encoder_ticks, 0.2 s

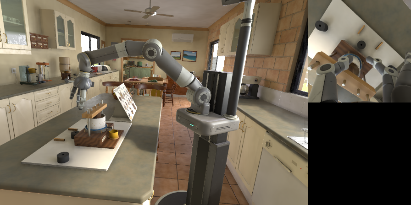R joints 13 45 -28 65 5 79 21, 708 -318 1129, 18 0 -98, 10 -100 2, 37, tips 0 -31 176, 30 125 157, 0 29 178, -30 125 157. Torso joints 837. Base. Camera 793 796 1426, -46 -85 -24, -89 46 5
2192,2562,1726,2786,2105,2945,2283,37,0,-31,176,30,125,157,0,29,178,-30,125,157,837,0,0,2048

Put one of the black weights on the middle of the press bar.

2203,2657,1720,2686,2092,2988,2331,46,0,-38,176,30,124,157,0,36,178,-30,124,158,837,0,0,2048
